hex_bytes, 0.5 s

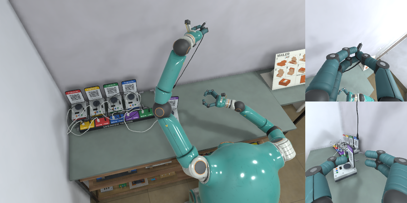R 327 1143 880, -94 1 35, 35 -1 94, 38, tips 0 -28 130, 12 27 131, -12 27 131. L 232 646 926, 49 21 84, 81 -45 -36, 0, tips 0 9 144, 12 -5 147, -12 1 145. Base. Camera 1388, -1 80 59, 100 1 0

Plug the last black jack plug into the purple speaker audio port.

8007F882B80280B81AB3380080080080080080080080080083485A7E980680B807FFF800800800800800800800800800800800800
